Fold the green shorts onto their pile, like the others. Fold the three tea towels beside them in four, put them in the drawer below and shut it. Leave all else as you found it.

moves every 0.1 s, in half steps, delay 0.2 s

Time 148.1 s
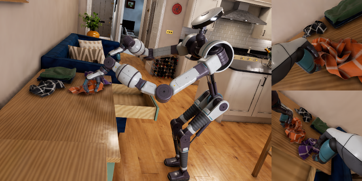C521 R465612682499600500401499484032t522532653i530584654m506584654e549593780 L434645608499600500595501530035t521470653i529414655m506414655e565619574

L494502499
hold
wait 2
L500504500
L498510499
L498514499501500503500
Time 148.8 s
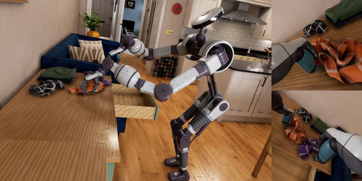C521 R465612682499600500401499484032t522532653i530584654m506584654e549593780 L433646608498600499595502530035t521470653i529414655m506414655e564618575

L498516499
R500500500 L501518498
L501516498
L499514497
Lt501500501
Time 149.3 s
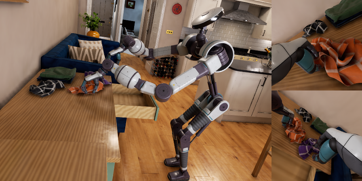C521 R466612682499600500401499484032t522532653i530584654m506584654e550593780 L432647608497600500595502530035t521470653i529414655m506414655e564619575

L498512499
hold
hold
Lt501499500
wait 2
L499512497
L499512497498500499500
L498510499499500497500
